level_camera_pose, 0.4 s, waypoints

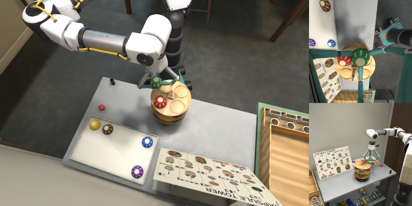R 0 660 387, 0 100 -1, 71 0 70, 49, tips 0 -30 169, 27 16 170, -27 16 170. Base. Camera 879, -1 91 41, 100 1 0
R500665347500600499571500570049t500500500i500500500m500500500 B500500500

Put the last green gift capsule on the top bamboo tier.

R509670348501600500578499562034t500506498i489494495m511495495
